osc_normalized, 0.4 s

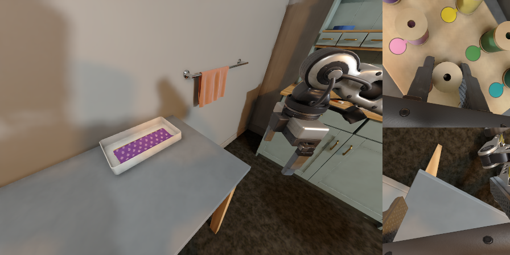R 330 -275 162, 0 0 -100, -97 23 0, 108. L 256 626 47, 6 47 -88, 99 -12 1, 31. Base. Camera 126 -12 422, 79 -11 -60, -14 -99 0

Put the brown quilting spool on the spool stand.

[0.000, 0.000, 0.000, 0.000, 0.000, 0.000, -0.96, 0.000, 0.001, 0.017, 0.000, 0.000, 0.000, 0.21, 0.000, 0.000, 0.000]
